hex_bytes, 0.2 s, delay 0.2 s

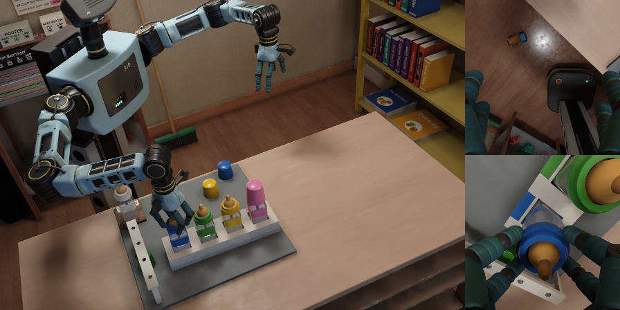R -270 958 869, 0 100 -1, 86 -1 -52, 36, tips 19 -26 130, 19 27 131, -19 27 131, -19 -26 131. L 34 853 1400, 0 100 0, -46 0 -89, 112, tips 19 66 131, 19 -66 131, -19 -66 131, -19 66 131. Base. Camera 1107, -7 64 76, 99 11 0

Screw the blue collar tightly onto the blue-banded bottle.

8008008007FE7EFDA1CE0800800800800800800800800800800800800800800800800800800000800800800800800800800800800800800800800800800
